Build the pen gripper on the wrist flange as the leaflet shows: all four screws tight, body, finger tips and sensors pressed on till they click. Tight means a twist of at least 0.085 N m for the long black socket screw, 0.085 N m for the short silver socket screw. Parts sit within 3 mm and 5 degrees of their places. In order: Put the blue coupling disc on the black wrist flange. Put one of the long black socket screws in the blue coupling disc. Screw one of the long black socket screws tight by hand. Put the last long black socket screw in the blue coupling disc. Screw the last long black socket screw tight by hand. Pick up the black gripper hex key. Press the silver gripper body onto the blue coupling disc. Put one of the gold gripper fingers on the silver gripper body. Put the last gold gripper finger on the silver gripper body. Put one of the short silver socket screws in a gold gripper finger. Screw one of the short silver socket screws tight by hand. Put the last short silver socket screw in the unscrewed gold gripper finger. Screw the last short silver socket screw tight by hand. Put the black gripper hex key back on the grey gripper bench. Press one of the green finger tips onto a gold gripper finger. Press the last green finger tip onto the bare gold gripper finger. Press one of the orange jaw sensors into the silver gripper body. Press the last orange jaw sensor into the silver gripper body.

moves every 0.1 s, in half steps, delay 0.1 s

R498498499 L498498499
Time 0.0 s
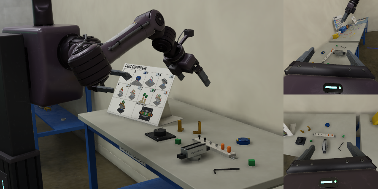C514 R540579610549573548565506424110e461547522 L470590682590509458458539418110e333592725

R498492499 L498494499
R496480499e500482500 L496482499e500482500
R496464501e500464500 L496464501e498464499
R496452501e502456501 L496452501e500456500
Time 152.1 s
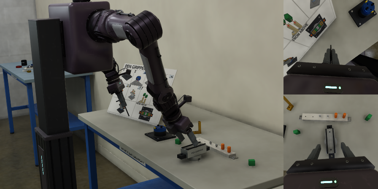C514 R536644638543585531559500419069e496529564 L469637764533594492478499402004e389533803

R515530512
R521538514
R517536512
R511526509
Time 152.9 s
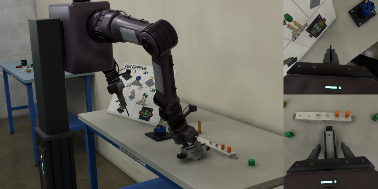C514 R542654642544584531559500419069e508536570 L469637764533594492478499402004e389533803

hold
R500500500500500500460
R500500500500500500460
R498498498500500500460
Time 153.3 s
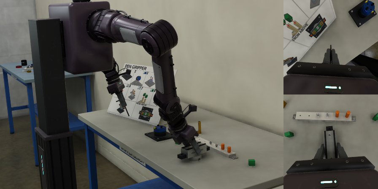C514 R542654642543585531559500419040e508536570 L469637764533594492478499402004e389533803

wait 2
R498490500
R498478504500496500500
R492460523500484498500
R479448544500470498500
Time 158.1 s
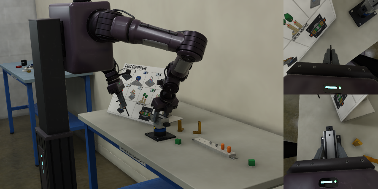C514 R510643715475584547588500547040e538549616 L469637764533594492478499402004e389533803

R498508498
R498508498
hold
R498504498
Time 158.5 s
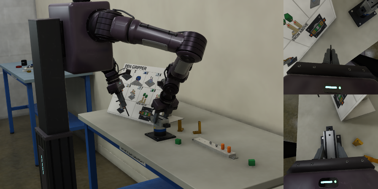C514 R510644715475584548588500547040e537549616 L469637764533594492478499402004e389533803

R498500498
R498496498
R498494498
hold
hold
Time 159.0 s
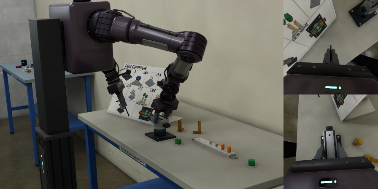C514 R510644715475584547588500547040e537549616 L469637764533594492478499402004e389533803

hold
R498496498500500500518
hold
hold
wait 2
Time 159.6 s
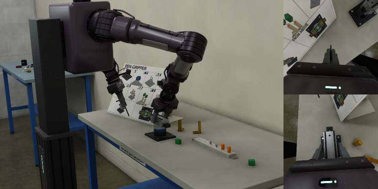C514 R510643715475584548588500547057e537549616 L469637764533594492478499402004e389533803

hold
R500496496
R501488494
R503472492500504500500
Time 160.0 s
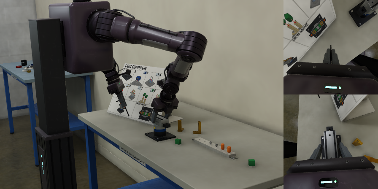C514 R510643715475584547588500547058e537549616 L469637764533594492478499402004e389533803

R507448487498508500500
R519444488496520498484
R536466500496538498500
R547490511496552498500
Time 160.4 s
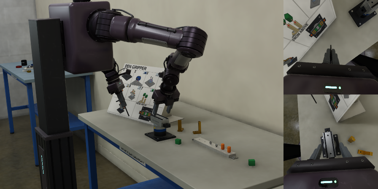C514 R514633713482585549593500536058e537545611 L469637764533594492478499402004e389533803

R552508519498558498500
R552518523502558498500e501520514
R548522523506554499500e500522516
R542522520508550499500
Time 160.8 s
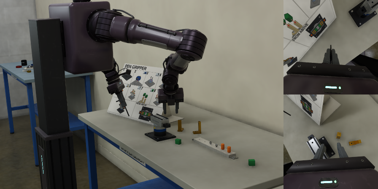C514 R525635718504586552600499493042e537547612 L469637764533594492478499402004e389533803

R530522519508542499500
R522522516508530499500
R513520513506516499500
R505514509502508498500
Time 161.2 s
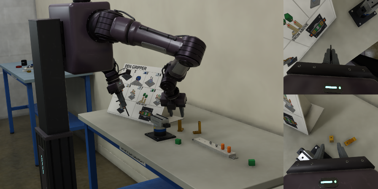C514 R532640722518583553595500467042e536553615 L469637764533594492478499402004e389534803

R502506504
hold
hold
hold
hold
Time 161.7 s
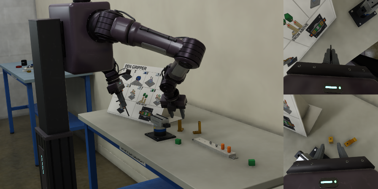C514 R532642723521582553593500464042e536555617 L469637764533594492478499402004e389534803

hold
R500500496
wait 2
R498498498
hold
R500502500
R503510506502498500500
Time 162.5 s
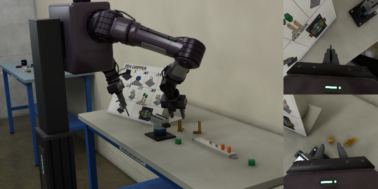C514 R533642723521582553593500464042e536555617 L469637764533594492478499402004e389534803

R505524515502494500500
R508536523502494500500
R507538525502496500500
R506530519
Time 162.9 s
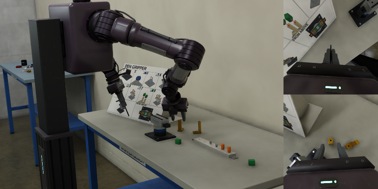C514 R534646726519582554594500467042e536557620 L469637764533594492478499402004e389534803

R503520510
R502510504
hold
hold
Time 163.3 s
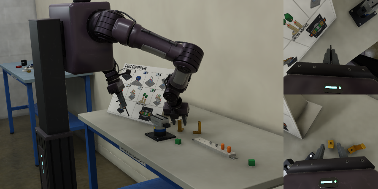C514 R535653730518582555595501468042e535560624 L469637764533594492478499402004e389534803

R500498498500500500460
R500498498500500500460
R498498498500500498460
hold
R498500498500500500469
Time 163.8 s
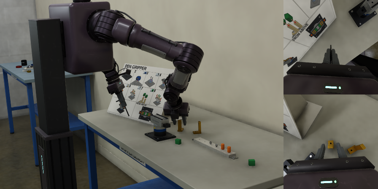C514 R535653730519582555595500468031e535560624 L469637764533594492478499402004e389534803

hold
R500498498
R500492498
R498480498500498500500
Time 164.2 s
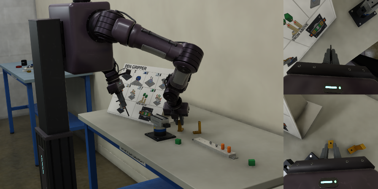C514 R535653730519582555595500468015e535560624 L469637764533594492478499402004e389534803

R490460495500488500500
R481444492500478500500
R473440487500470500500
R463442484500464500500
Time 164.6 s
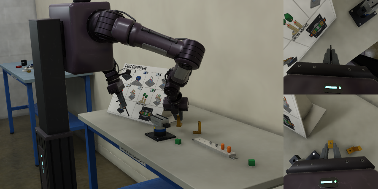C514 R533645729514582556597500476015e537556622 L469637764533594492478499402004e389534803

R457444484500464500500
R454448481500464500500e506464484
R452452479500464502500e505464486
R450452479500464502500
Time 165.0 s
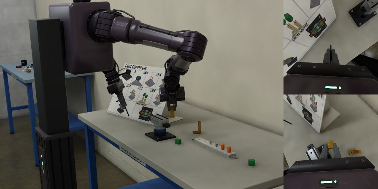C514 R525633726499582558600499503015e538548616 L469637764533594492478499402004e389533803

R448456477500462500500
R450462477500462500500 L498498498
R454474479500466502500
R460488482500470500500
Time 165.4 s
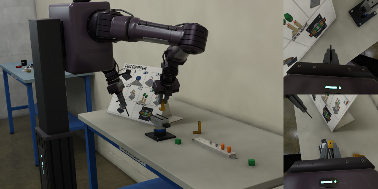C514 R514623721482582555595500531015e539541613 L469637764533594492478499402004e389534803

R475508487500478500500
R488522495500488500500
R496520498
R498510498
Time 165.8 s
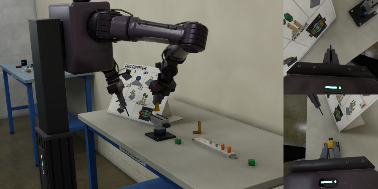C514 R508623719473582551589500546015e539541614 L469637764533594492478499402004e389534803

hold
hold
hold
hold
hold
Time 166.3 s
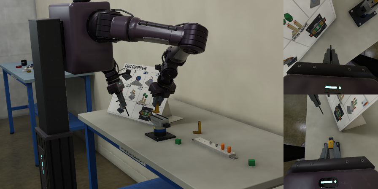C514 R508626719473582551588500547015e539542614 L469637764533594492478499402004e389534803

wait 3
R500504498494500503500
R502508500487500507500
R504508502485500505500
R502508502488500503500
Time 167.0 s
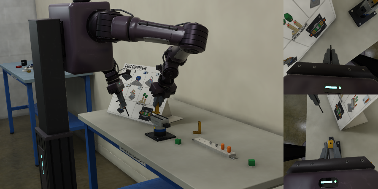C514 R508627719471583547588505547015e539542617 L469637764533594492478499402004e389534803

R498508500
R498506498498500502500
hold
R500506496500500498500
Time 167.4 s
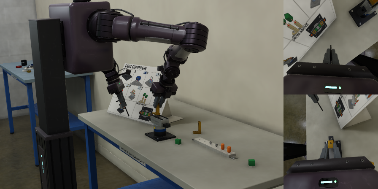C514 R509628720469585542588509546015e540542621 L469637764533594492478499402004e389534803

R498506496503500492500
R496508496505500488500
R497510494507500491500
R497510492506500497500
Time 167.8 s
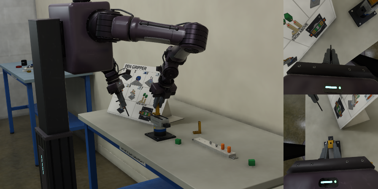C514 R508628720473585545588503547015e540542620 L469637764533594492478499402004e389534803

R499512492508500501500
R499514494508500503500
R499512494504500502500
hold
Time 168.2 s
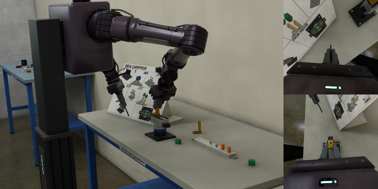C514 R508629719473582551588500547015e539544615 L469637764533594492478499402004e389534803

R498510496
R498508496
hold
hold
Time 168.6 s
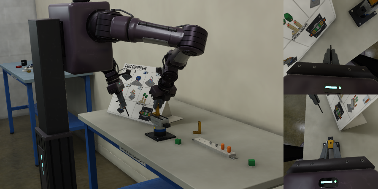C514 R508629719473581551588500547015e538544615 L469637764533594492478499402004e389534803

R498504496
R498498496
R498496496
R498492496
hold
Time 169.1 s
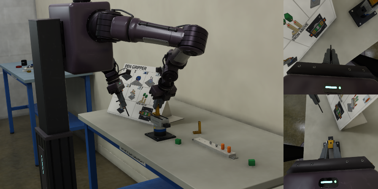C514 R508629719473582551588500547015e539543615 L469637764533594492478499402004e389534803

R498496498
hold
hold
hold
hold
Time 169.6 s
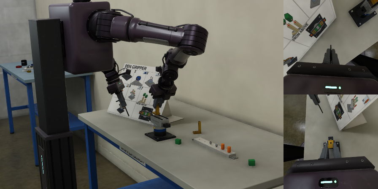C514 R508628719473582551588500547015e539543614 L469637764533594492478499402004e389534803

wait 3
R500496498494500503500
R500494500485500505500
R500498502485500505500
R500504502487500505500
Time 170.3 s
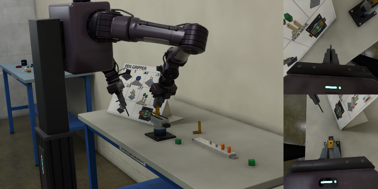C514 R508627719471584547588504547015e539542617 L469637764533594492478499402004e389534803

R498508500
R498506498
R500504498
R502502498500500498500
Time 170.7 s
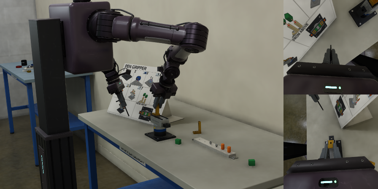C514 R508629720469585542588509547015e540542621 L469637764533594492478499402004e389534803

R500504498503500492500e502492502
R498504496507500487500e499496494
R496502496509500491500
R499504494508500497500
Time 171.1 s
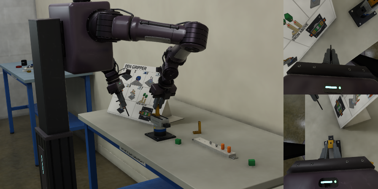C514 R508629719473586544588503547015e540541620 L469637764533594492478499402004e389533803

R499506494510500501500
R499506494510500503500
R499506494506500503500
hold
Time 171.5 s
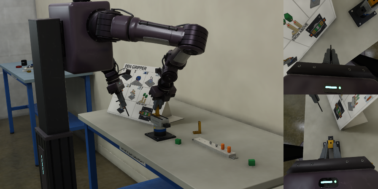C514 R508630719473582551588500547015e539543615 L469637764533594492478499402004e389533803

R498504496
R498502496
hold
hold
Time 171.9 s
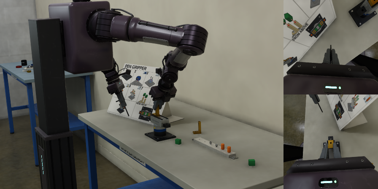C514 R508630719473581551588500547015e539543615 L469637764533594492478499402004e389533803

R498500496
R500498496
hold
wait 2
R498500498
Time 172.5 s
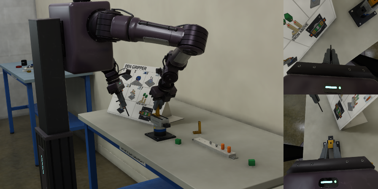C514 R508630718473582551588500547015e539543615 L469637764533594492478499402004e389533803

hold
hold
R498500498500500500517
hold
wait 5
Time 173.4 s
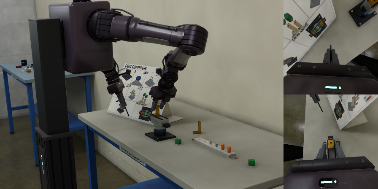C514 R508630718473582551588500547031e539543615 L469637764533594492478499402004e389533803

hold
R500494496
R501488494
R503470490498504502500
R510450483494510501500
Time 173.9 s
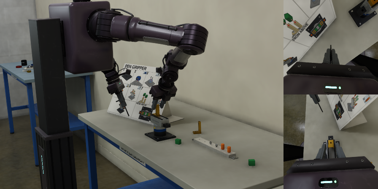C514 R508628718473582551588500547032e538543614 L469637764533594492478499402004e389533803

R520448482490522501510
R529468487482538502500
R535490494478550502500
R538504498478554500500
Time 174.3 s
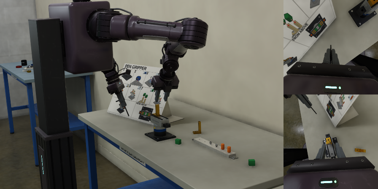C514 R514619715483587547597505526032e538538611 L469637764533594492478499402004e389533803

R540512502482554498500
R542518502484556496500
R540522500486556497500e509500547
R542524500490558495500e507504545
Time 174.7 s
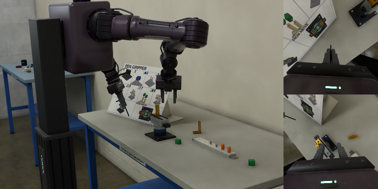C514 R523623716502593538598505483042e540538619 L469637764533594492478499402004e389533803

R542524502493558493500
R542526502495558491500
R542526502499556490500
R540526502501556488500
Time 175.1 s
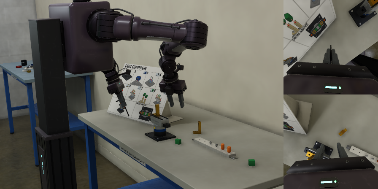C514 R533629717522594528581498442042e541540629 L469637764533594492478499402004e389533803

R538524502503556486500
R538524502508556485500
R538526502510554485500
R536526500512552485500
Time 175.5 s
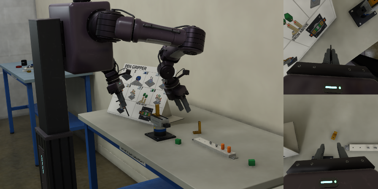C514 R542635718541589518549495413042e540546638 L469637764533594492478499402004e389533803

R534526500512546483500
R528524499512538485500
R522520498509526489500
R516516500505514494500
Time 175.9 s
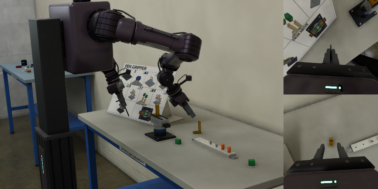C514 R549640718555583510519499402042e537553646 L469637764533594492478499402004e389533803

R510512499502506498500
R502506498502502498500
hold
R498498498500500500500
